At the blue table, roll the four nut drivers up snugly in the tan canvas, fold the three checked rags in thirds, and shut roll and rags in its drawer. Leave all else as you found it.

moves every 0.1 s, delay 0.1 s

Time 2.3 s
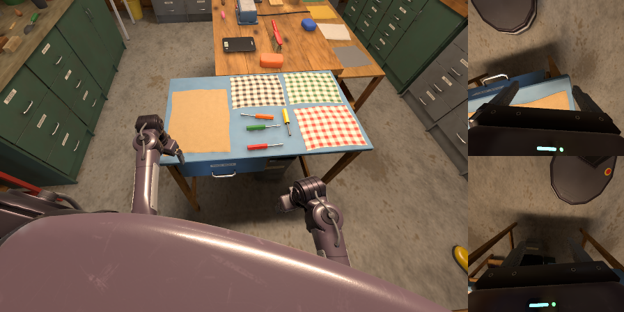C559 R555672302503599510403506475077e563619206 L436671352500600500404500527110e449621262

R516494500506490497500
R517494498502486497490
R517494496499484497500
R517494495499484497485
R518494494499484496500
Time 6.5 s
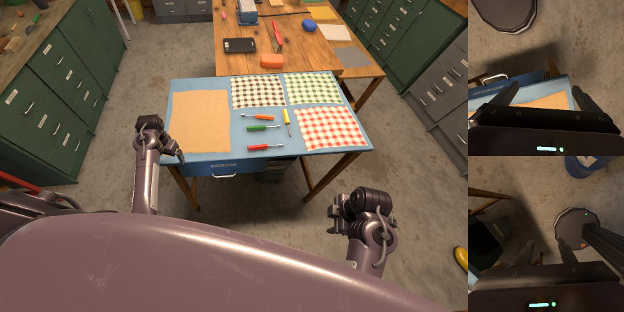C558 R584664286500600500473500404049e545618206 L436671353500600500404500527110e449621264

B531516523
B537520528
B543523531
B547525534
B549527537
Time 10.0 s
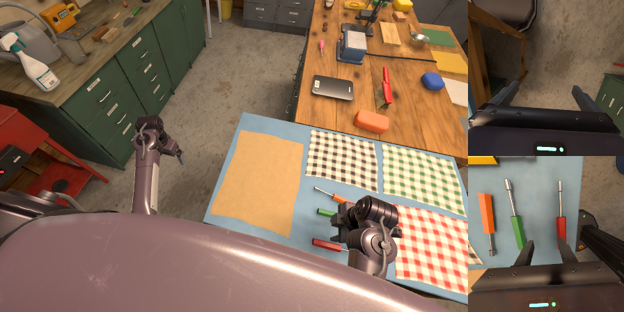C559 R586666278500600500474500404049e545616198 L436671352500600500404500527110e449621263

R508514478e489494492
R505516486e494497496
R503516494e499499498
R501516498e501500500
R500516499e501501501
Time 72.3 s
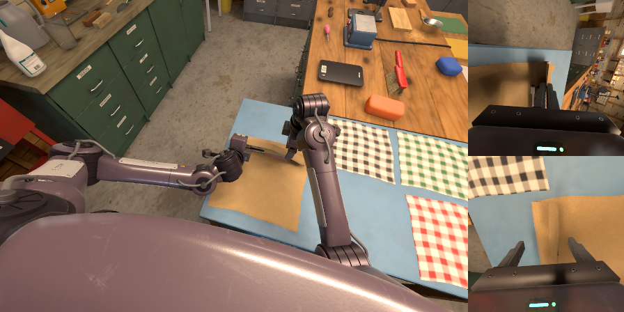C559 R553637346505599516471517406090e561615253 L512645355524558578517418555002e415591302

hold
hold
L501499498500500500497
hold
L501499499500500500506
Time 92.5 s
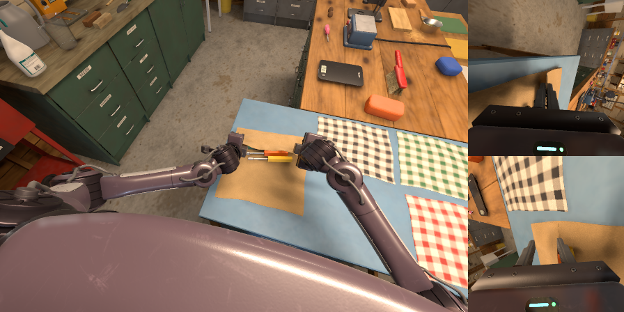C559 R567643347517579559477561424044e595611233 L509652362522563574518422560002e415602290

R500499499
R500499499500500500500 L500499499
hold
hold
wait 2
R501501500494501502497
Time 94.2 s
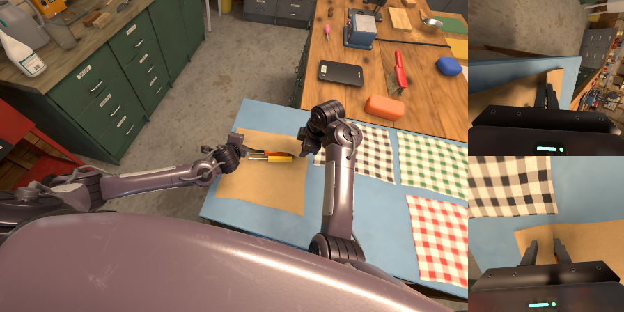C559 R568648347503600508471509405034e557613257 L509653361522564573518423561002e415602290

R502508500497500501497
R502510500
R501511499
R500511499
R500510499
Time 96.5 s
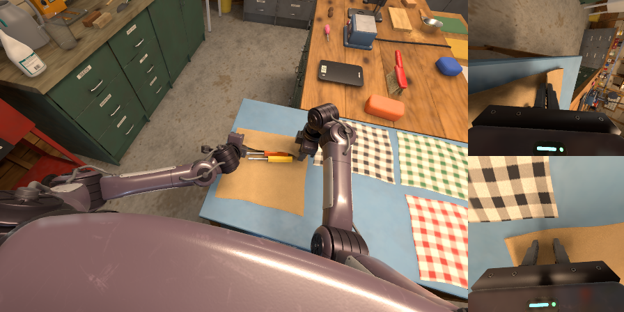C559 R568656347500600501471501404023e559612260 L509653361522564573518423561002e415602290

R499502495499500500490
R499502495499500500490
R499502495499500501490
R500502495499500501497
R500502495499500500496
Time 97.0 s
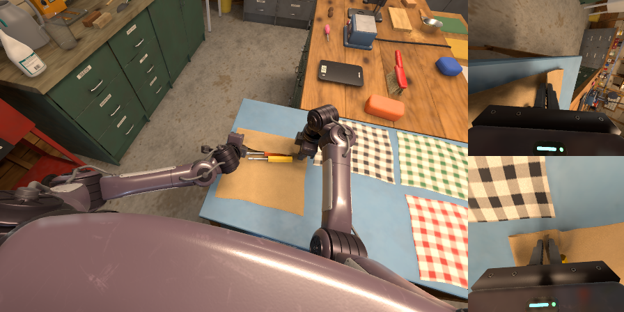C559 R568656346500600501471501404011e558613258 L509653361522564573518423561002e415602290

R499502495
R499502495500500500495
R499503495
R500502495
hold
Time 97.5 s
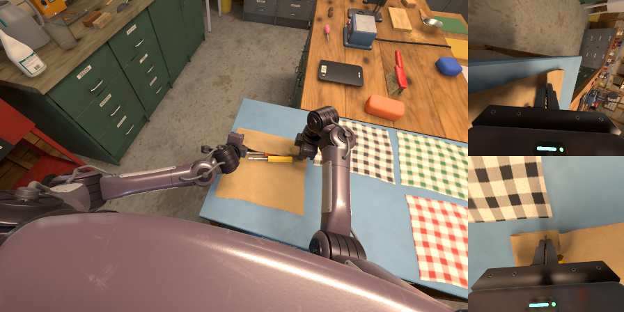C559 R567656345501600501471501404003e558613257 L509653361522564573518423561002e415602290

R500503497
hold
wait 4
R500497498504500499500 L501495498499500500500
R501491498508500498500 L500491497
R501487498510499497500 L499491497499500501500
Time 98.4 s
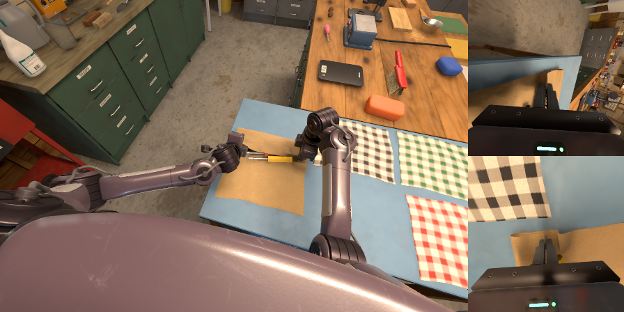C559 R567656344501600503471504404003e558614255 L510652361522565573518424562002e415602289

R500486498511499497500 L500491496498500501500
R501487498511500497500 L500492496
R501489498510500497500 L500493494499500500500
R500492497510500497500 L499494492499500500500
R499494495510500497500 L498495489
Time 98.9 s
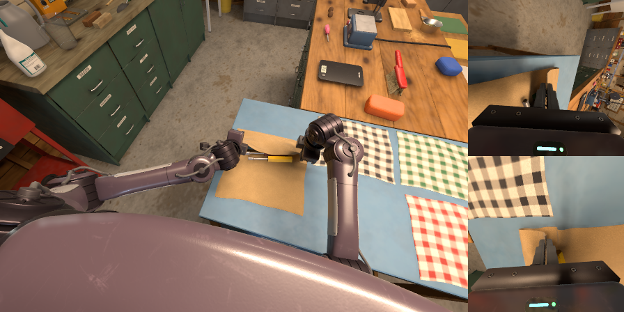C559 R568649344508597525472526407003e561618246 L509647359522567571519426564002e413602289

R499495494510500498500 L497496487499500501500
R499496493510500498500 L497498486
R499497493510500497500 L498498486
R500498493510500497500 L497498486
R500498494510500497500 L497498487499500500500
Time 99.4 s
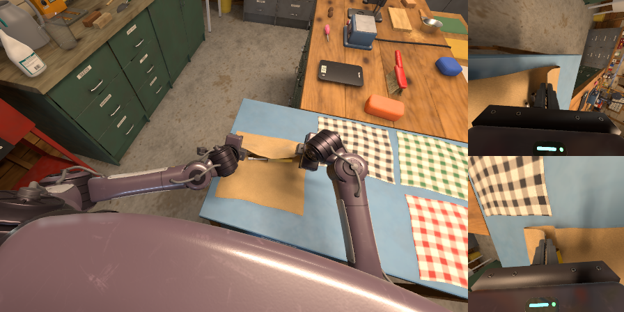C559 R567647341513589543474545414003e572619234 L507646353521568570519426565002e411600289

R498498493510499497500 L498499487
R498498492510499498500 L498501486
R498501491509500498500 L497503487
R497503491507500498500 L498504488
R497505490506500498500 L498506488499500501500
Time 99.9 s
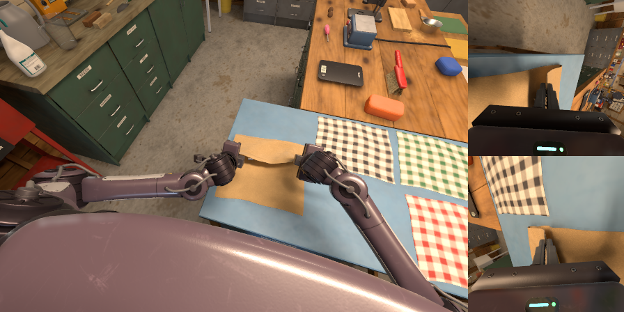C559 R566647337518580558477560423003e597611226 L506647346521568570520427565002e408597290

R496505490507500499500 L497506488
R498506489507499499500 L497506488499500500500
R497506489506499498500 L497507489
R498506490506500498500 L497507489
R500503493 L498503493
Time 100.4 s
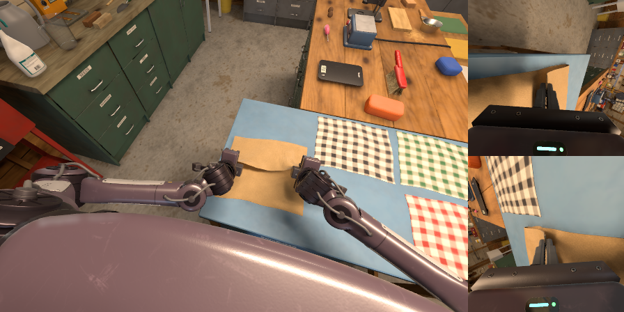C559 R564650332519572567480570431003e613597229 L504651340521569569520428566002e407596290

R500501497
hold
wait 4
R499499499500500500510 L500500498500500500510
R499499499500500500505
hold
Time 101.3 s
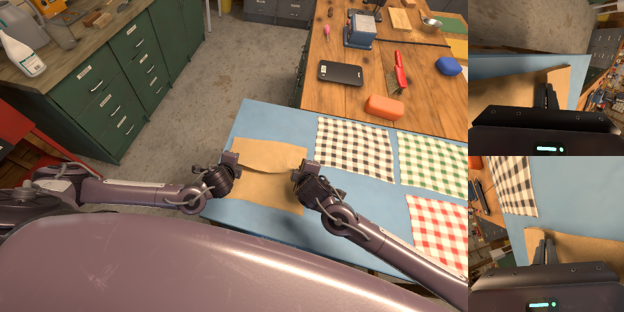C559 R564651331520571568480571432003e615595230 L504651339521569569520428566002e408596291

hold
hold
hold
hold
L500499499
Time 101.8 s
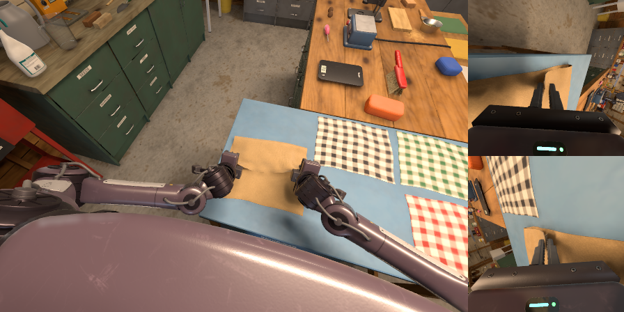C559 R564651331520571568480571432006e615595230 L504651339521569569520428567012e408596291

hold
R499500497501501500500 L499499497500500500503
R498500494502501499500 L498499495
R497500492502500499500 L498499494
R497501492502500499500 L498500494500499500500
R497501492 L498500494
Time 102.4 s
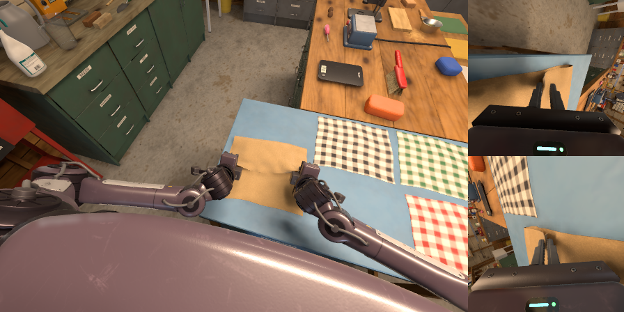C559 R564651329521569570480573434006e616593232 L503651338521570569520428567015e407596291

R498501492502500500500 L499500494
R498501491 L499499494
R497500492501500499500 L499498494
R497499492 L498498495
R497500492 L498498496
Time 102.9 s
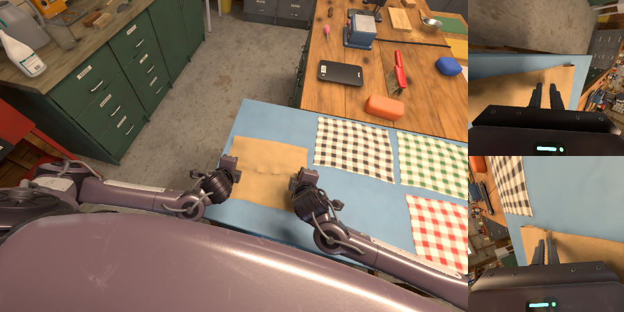C558 R562652325521567571481574436006e617592234 L503651335521570569520428567015e408596292

R498500492 L499498495
R497499491 L499498495
R498499493
L499499498
hold
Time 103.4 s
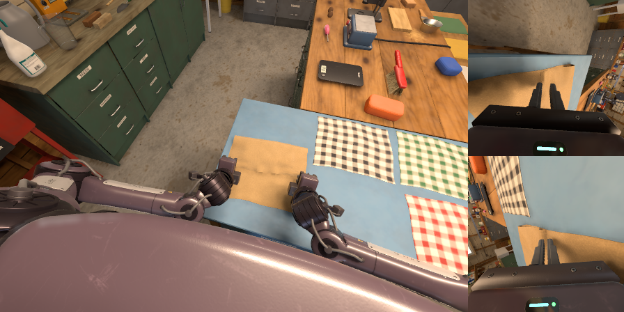C558 R562652321522567571481574436006e617592235 L502650334520570569519428567015e408595293

hold
R498494500496500502521 L501495499497500501513
R496487501492500503500 L503490499494500502500
R498484500491500503539 L502488499493500502529e492507480
R496486502492499502500 L505489501493500502500e500519470
R496490504492499501500 L505491504493500502500e513531461
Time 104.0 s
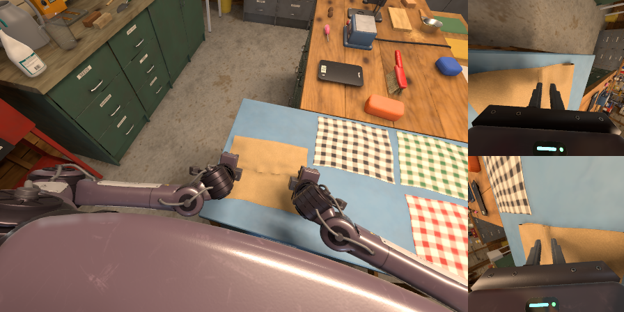C559 R560647322519574564478567429027e616594227 L503647334519575563521434572015e405596288

R497491507492499502500 L505493506492499502500e525536459
R499492509491498502516 L505493510491498503523
R499492511489498502500 L508492514490497503500
R497492514488498503519 L511492516488497503520
R494493517487498503500 L514493517487497503500
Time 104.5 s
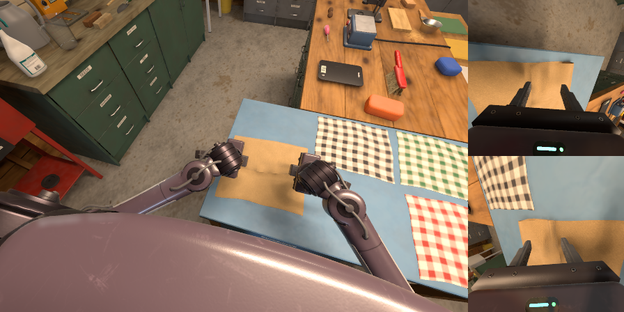C558 R559643327514585550478552418061e586616218 L507643339513586550522448583060e422615269

R493494518486498503514 L516493517486497503514
R492495519485499504500e454500547 L516495514486498504500
R492497520485499504511e466493548 L515498511486499504511
R492500520486499503500e479489547 L513501510486499503500
R492502519487500503500e490487541 L512502508487500503500
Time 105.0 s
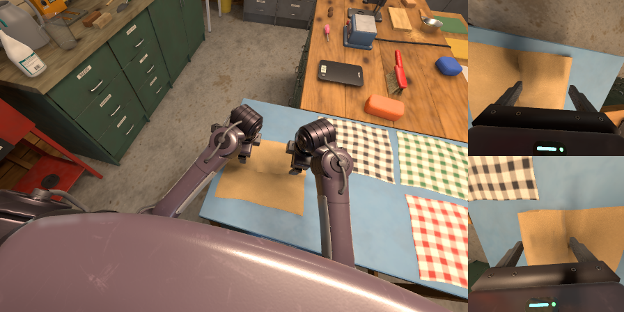C559 R555641336505597525478525406100e557620239 L515641347505597525521475594100e454619272

R495501511492501502500e500492525 L508501503492500502500
R498499503e506498508
Re509500501 L499499498
hold
R499502504497500500510e504496511 L502502501497500500510
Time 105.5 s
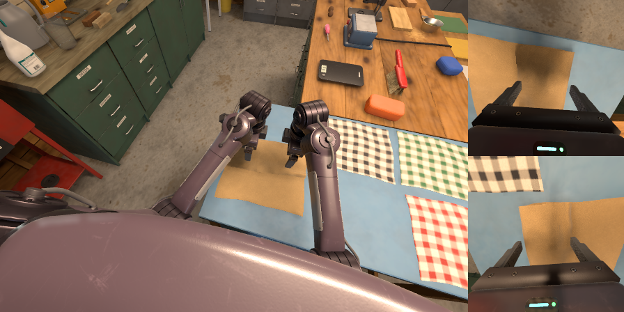C559 R553642342503599512477512403100e556616249 L518642349502599512521488597100e463617275

R496506513490500502500e499488528 L507505506490500502500
R496508515490500503500 L509507507489500502500
R497509509495499501500 L507510504494500501500
R498510501 L502510499
R499509498500500500500 L500509497
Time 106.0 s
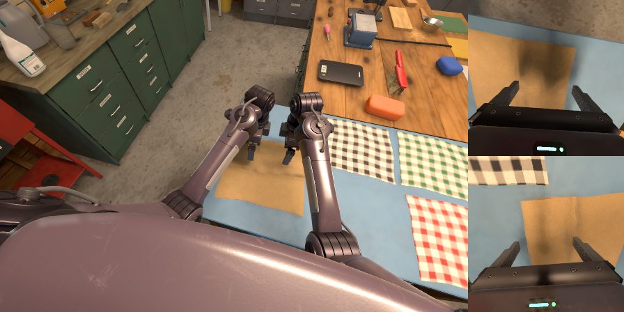C559 R552645346500600500478500403110e555612257 L521646351500600499521501598110e470613279

R499507497 L499508498
R500504499
hold
hold
hold
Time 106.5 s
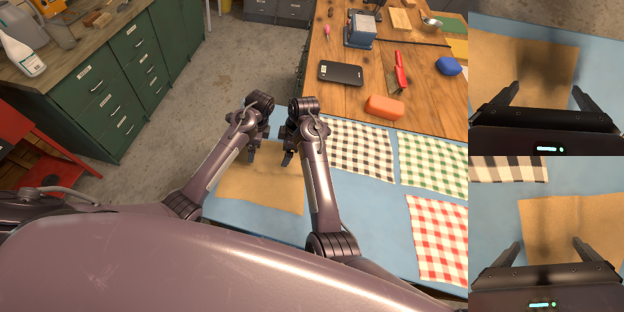C559 R552649347500600500478500403110e556613258 L522649352500600499521501598110e470614280

R499499499 L500500498
R499502499 L500502498
R500504499 L499504499
R500504499 L499505499
R500504499 L500504499
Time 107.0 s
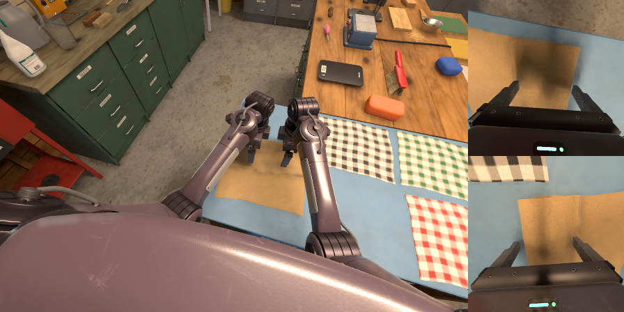C559 R552650347500600500478500403110e556613258 L522650351500600500521500598110e469614280

R500504499 L500504499
R500504499 L500504499
R500504499 L499504499
R500504499 L499504499500501500500
R499504499 L500504499
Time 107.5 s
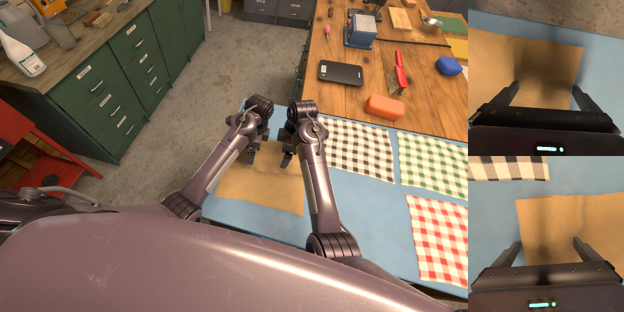C559 R552653347500600500478500403110e556613258 L522653351500600500521500598110e469614279

R499504499 L500504498
R500504499 L500504498501500500500
R500503499 L499503499
hold
L500500499
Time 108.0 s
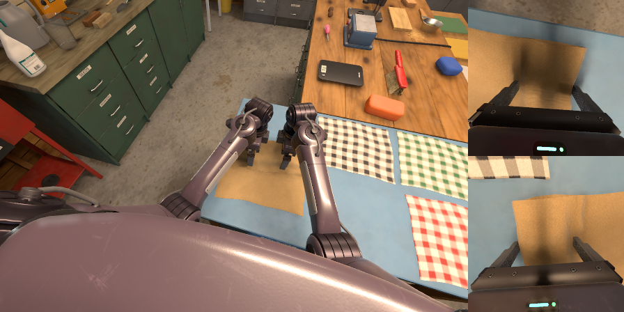C559 R552655347500600500478500403110e556613257 L522655351500600500522500598110e468615279

L500500499
hold
R500499498501500500496 L500500499500500500496
hold
R500499499500500500500
hold
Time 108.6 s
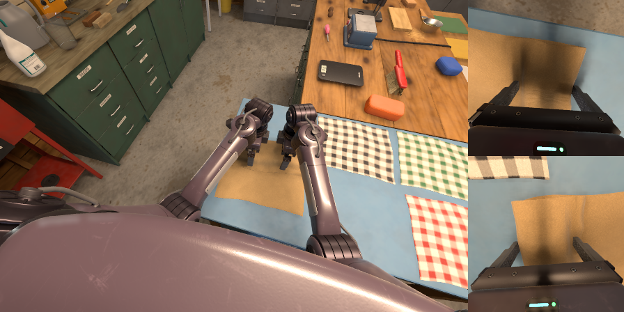C559 R552655347500600501478501403110e556613257 L522655351500600500522500598106e469615279

L499499499500500500497
R499500499500500500497
R499499499500500500490
R500499499
R500499499500500500505 L500500499500500500497
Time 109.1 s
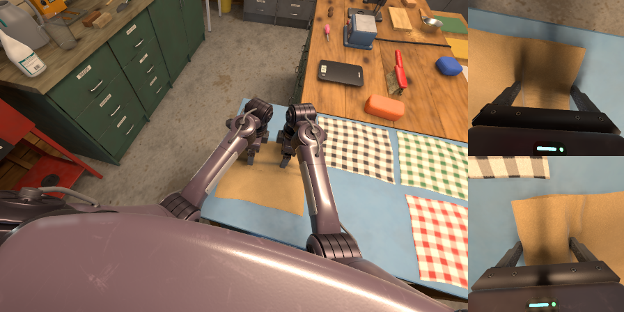C559 R551655347500600500478500403096e556613257 L522655351500600500522500598103e468615279

L500500501
R500499500 L501499502500500500496
R501500501500500500496 L501499502
R501500501 L500500501500500500496
R500499501 L500500501
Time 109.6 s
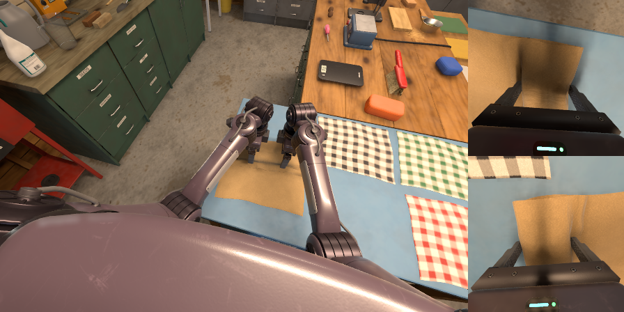C559 R552655348500600500478500403101e556613258 L522655352500600500522500598096e469614280

R500499501 L500499501500500500496
R501499501501500500496 L500500502
R501499501 L501500502499500500496
R501499501500500500496 L501499501
R500499501 L500499501500500500496
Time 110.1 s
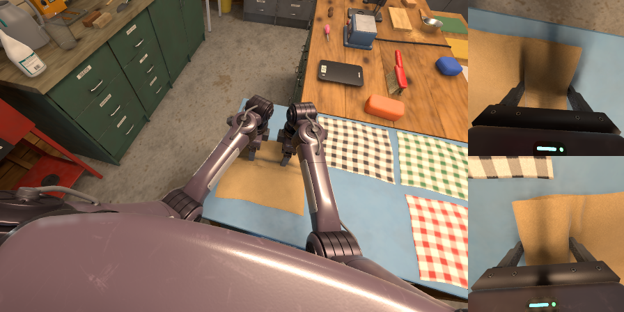C559 R552655349500600501478501402092e556613258 L522655354500600500522500598084e470613281

R500499501500500500496 L500500501
R500499501 L500500501500500500496
R501499502501500500496 L500500501
L501500501
R501499502 L501500501
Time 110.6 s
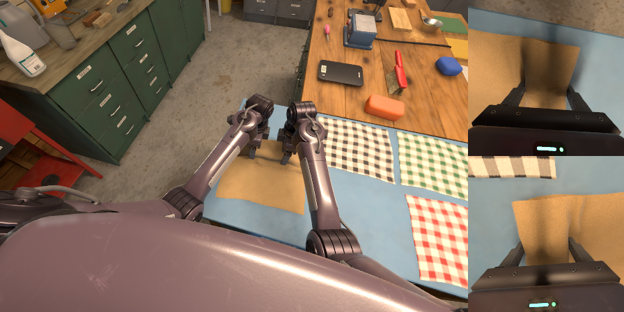C559 R552655349500600500479500402086e556612259 L523655356500600500521500598081e471613282

R501500502 L500500501
R501500502 L500500501
R501499502 L500500501
R501500502 L500500501
R500500502 L500500500
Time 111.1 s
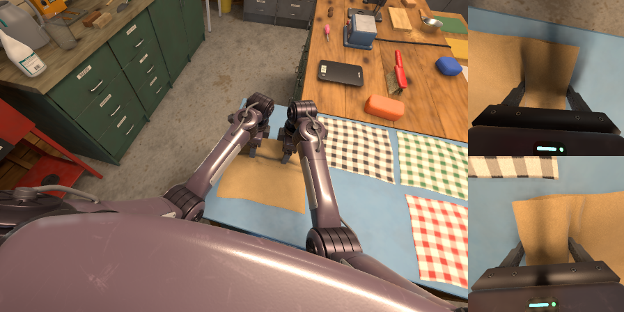C559 R553655350499600500479500402086e556612260 L523655357500600500521500598081e471612283

hold
L500500499500501500506
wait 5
R500499499500500500500
hold
hold
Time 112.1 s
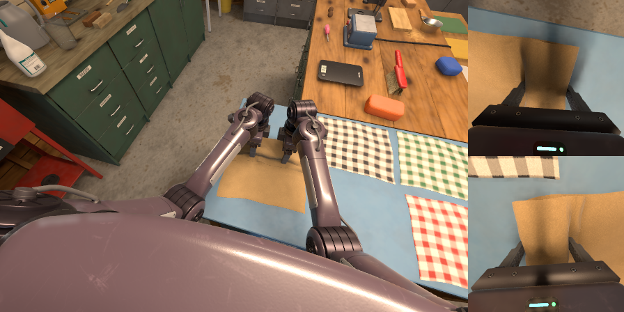C559 R553655351500600500479500402086e556611260 L523655357500600500521500598080e471612284

hold
R500499499
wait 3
R500499499500500500510 L499500498500501500510
R500499499500500500508 L499500498500501500508
hold
hold
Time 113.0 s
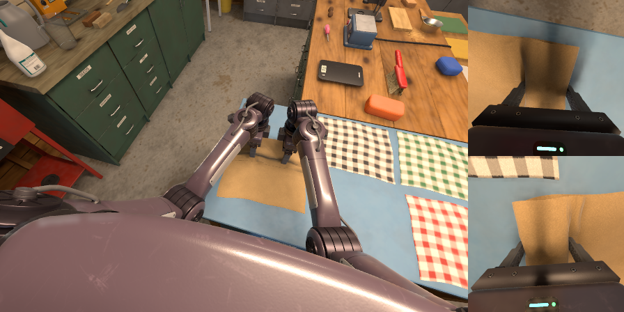C559 R553655350499600500479499402088e556611260 L523655357501600500521500598082e471612283

R500500499500500500506 L500499500500500500506
hold
hold
R499499499
hold
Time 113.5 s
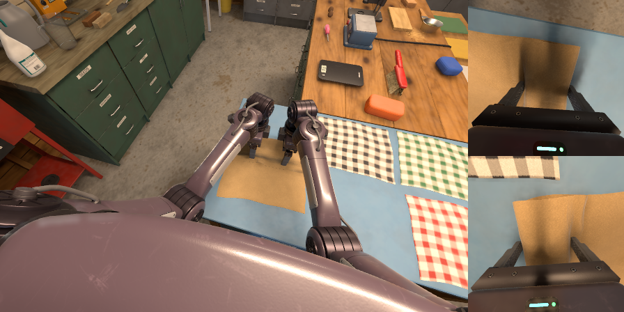C559 R553655350499600500479499402102e556611260 L523656357500600500522500598088e471612283

hold
R500499499500500500506 L500499499500500500512
hold
hold
hold
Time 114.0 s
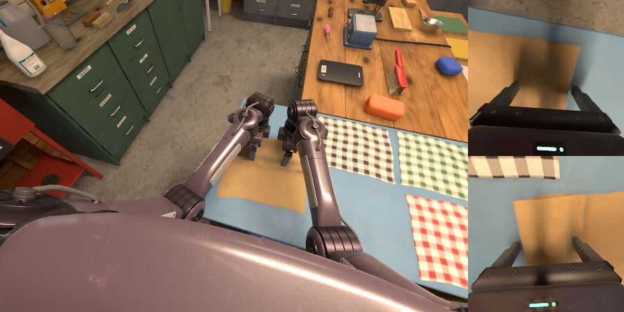C559 R553655351499600499479499402108e556611260 L523656357500600500522500598108e471612283

hold
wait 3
R500491499501501499500 L499490499
R500482500 L499482498
R500479499 L499479497500501500500
R499481495500501500486 L498480495500501501486
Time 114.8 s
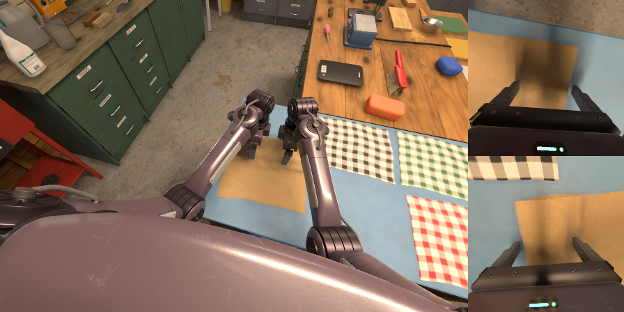C559 R553652351500600500478500402108e556611261 L523652357500600500522500598108e472612283

R499487482 L492486487
R498493470500500500472 L486493477500500500472
R498497464 L483497471
R497498463500500500460 L482498470500500500465
R497500464499500500473 L483500471
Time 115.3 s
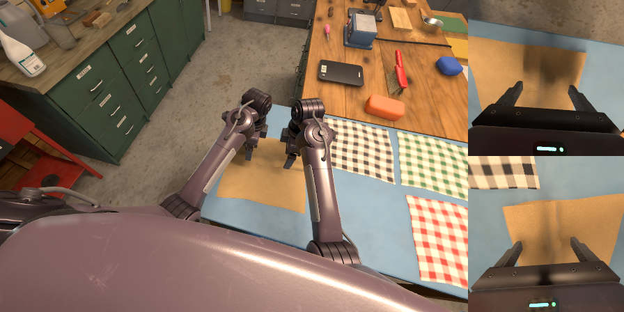C559 R552645340500600501478501403092e555615252 L518646348500600500523500597087e468615277

R497502465499500500476 L484501471499500500482
R496503465 L485503470
R494504465500500500490 L486504469500500500490
R492507465 L488506468
R491509466500500500490 L489508466500500501490
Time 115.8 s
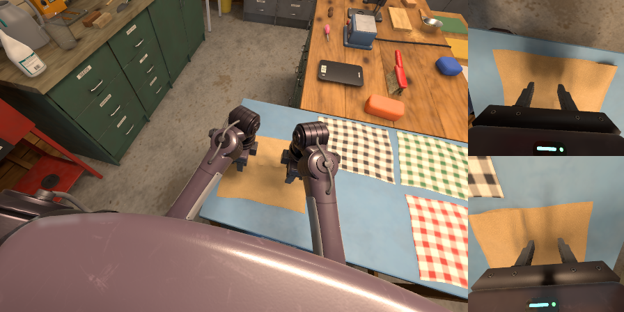C559 R550647320500600501477501403044e555621234 L509647332500600500523500597044e459620262

R491510467 L490510466
R491509470 L491509470
R494505481 L494505482
hold
hold
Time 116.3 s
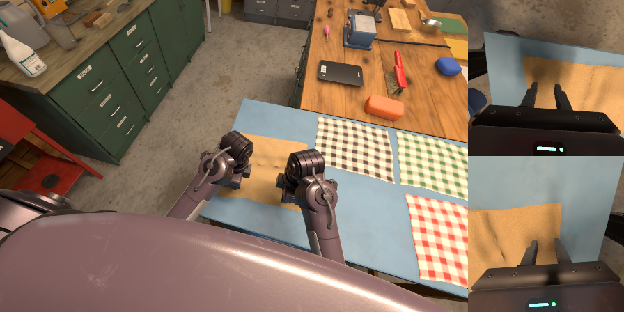C558 R545651305500600501477501403034e556621219 L505651317499600500523500597034e449621251

hold
hold
hold
hold
R500500498
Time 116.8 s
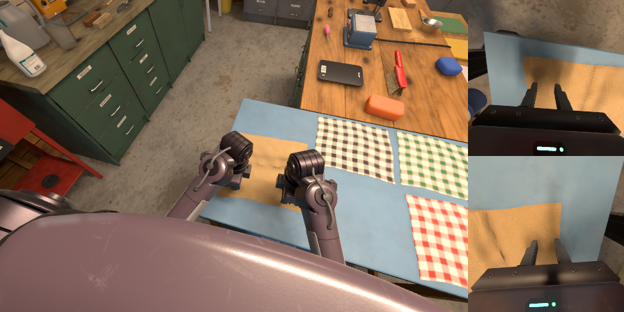C558 R545651305500600500477500403034e556621218 L505651317499600500523501597034e449621250

L500500499
hold
hold
R500502497 L498502493500500499500
R499505495500499500497 L497505487500500499497
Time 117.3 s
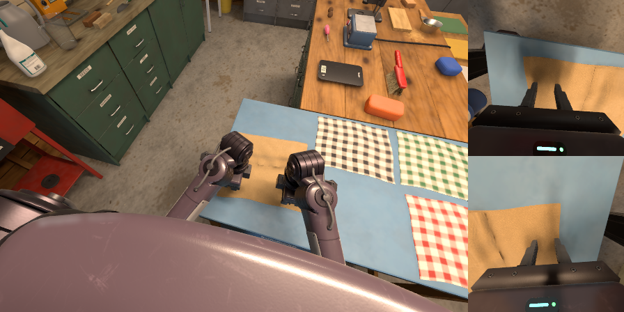C559 R545652305500600500477500403034e556621218 L505651317500600500523500597034e449621250

R498506494 L496507487
R499506495 L497507490
R500506498499500500500 L498507494501499500500
R500506499 L499506497
R499504499 L500503499
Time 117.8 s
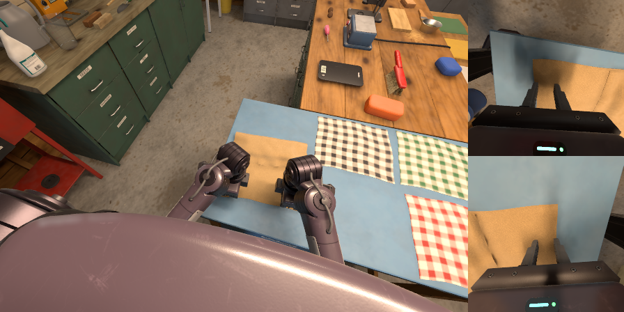C558 R545655303500600499478500402031e557621216 L503655312500600500522500598031e445621246

hold
hold
hold
L500500499
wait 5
R500499500
hold
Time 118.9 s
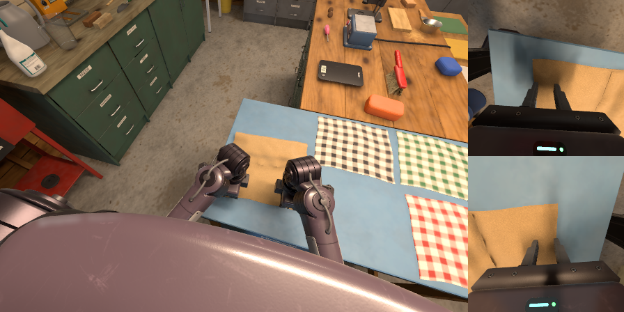C558 R545656303500600499478499402031e557621216 L503656312500600500522500598031e444621246

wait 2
R500500499
R500501499 L500500499
R500502499 L500501499
R500503499
L499501499
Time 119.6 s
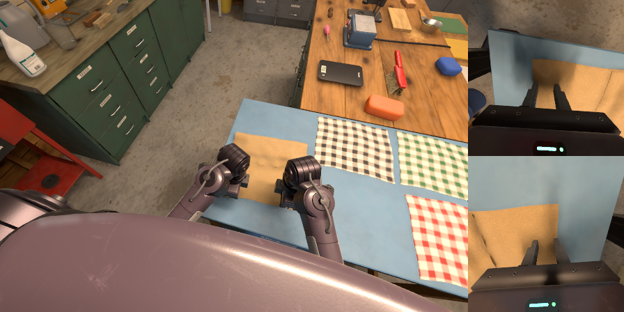C558 R545656303500600499478499402031e557621216 L503656312500600500522500598031e444621246

R500503499
R500503499500500500496 L500501499500500500496
R500502499
hold
hold
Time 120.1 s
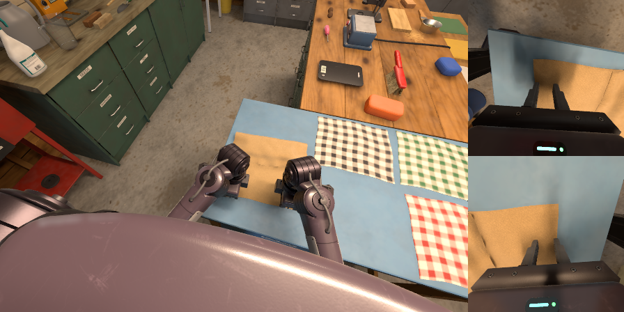C558 R545657303500600500478500402031e557621216 L503657312500600500522500598027e444621246

hold
hold
R500501499500500500495 L500501500500500500495
R500501500
R500502501500500500495 L500501501500500500495
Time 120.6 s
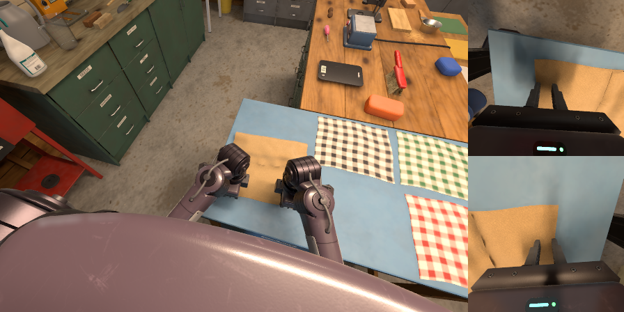C558 R545657303500600499478499402022e557621216 L503656312500600500522500598022e445621246

R500502501 L500501502
R500502502500500500495 L500501502500500500496
R501502502 L500501502
R501501502501500500496 L500502503500500500496
R500502502 L500502502
